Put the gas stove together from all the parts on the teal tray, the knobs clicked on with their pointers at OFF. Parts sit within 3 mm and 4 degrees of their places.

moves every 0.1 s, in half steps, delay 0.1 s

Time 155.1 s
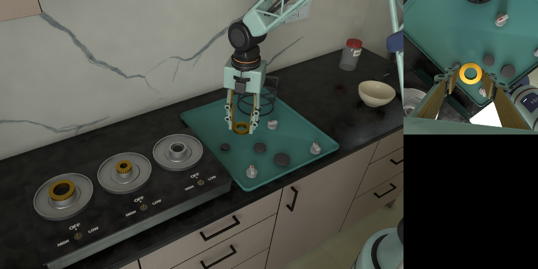C540 R526686485502600501594498465060e585524419

R399480458
R398480457
R398480457
R397480459
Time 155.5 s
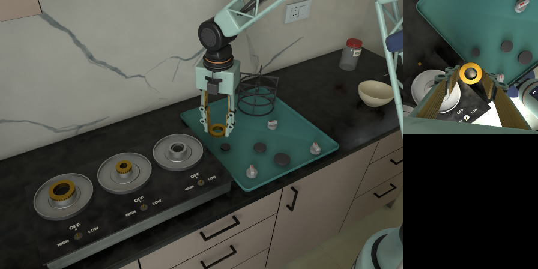C540 R504682476502600501594499465060e576526415

R399484458
R401494460
R408504463
R436520473
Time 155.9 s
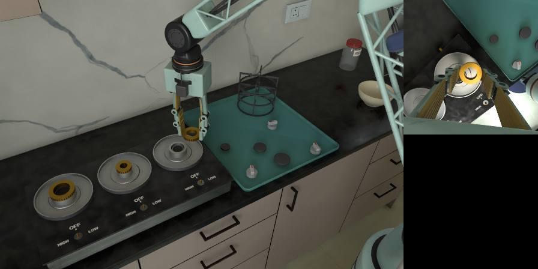C540 R483678466502600501594498465060e565530412

R465528486
R487520497
R497508500
hold
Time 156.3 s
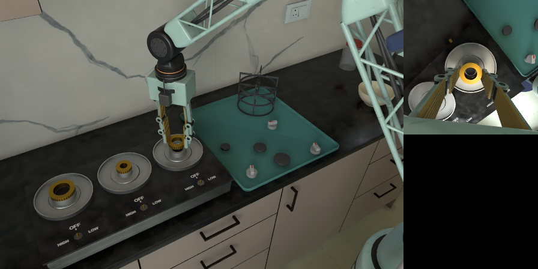C540 R473683463501600500594499466060e558533413

hold
R500506500
R500514500
R499518502
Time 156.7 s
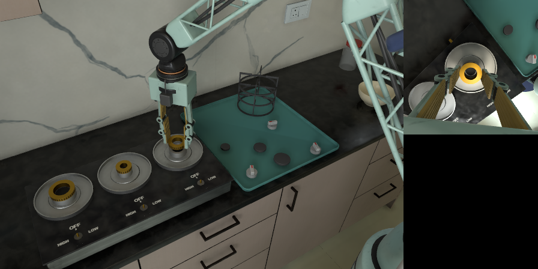C540 R473683463500600500594500465060e558533413

R500514500
R500512500
R501512498
R502508501
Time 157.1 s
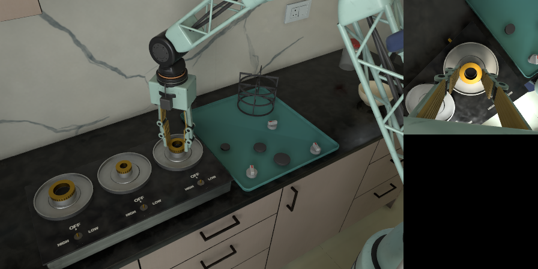C540 R473687463500600500594500466060e556535414

hold
R500502500
hold
R500502500500500500516
hold
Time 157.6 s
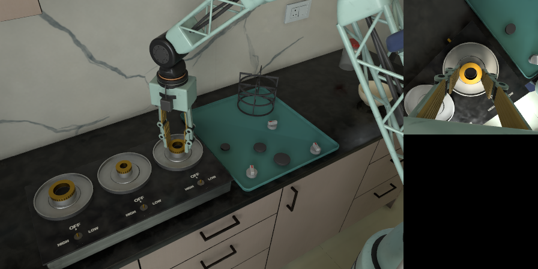C540 R473687463500600500594500466060e556535414

hold
R500500500
hold
hold
hold
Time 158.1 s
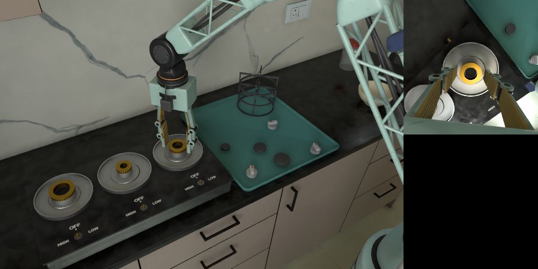C540 R473688463500600500594500466077e556535414

R500482500
R506466499
R532458503500498500500
R557464506500492500505
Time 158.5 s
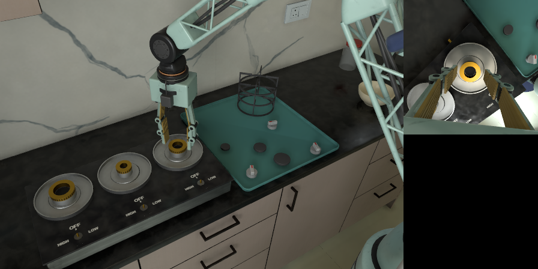C540 R474683463500600500594500466077e558533413

R579480508500480500500
R586498509500470500500
R596512509500468497500
R602518509500470497500
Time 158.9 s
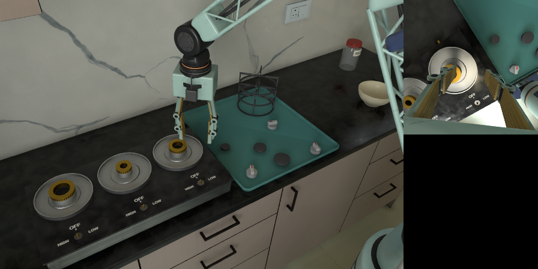C540 R492680465499600500598501482082e570527410

R603520510500472497500
R603520510500472497500
R603520510500472497500
R603520510501474496500
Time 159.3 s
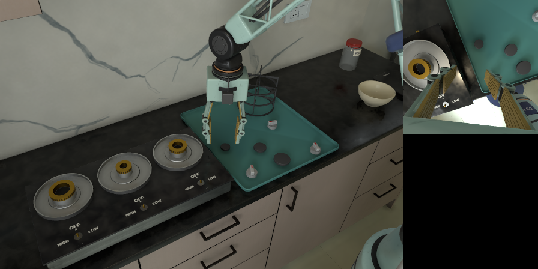C540 R514684466498600500600502504082e582522410

R603520510501474496500
R603520510501472496500
R602522512501472496500
R600522510501472496500
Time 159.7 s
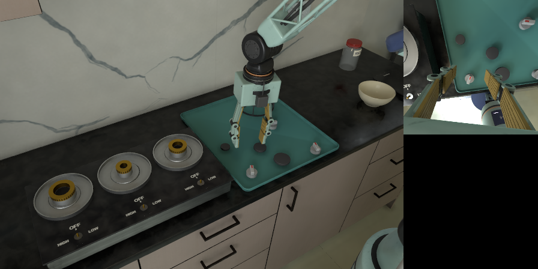C540 R537689469498600500597502525082e593519410

R595522511501470496500
R589524509502468494500
R582532508502476494500
R569538508501486496500
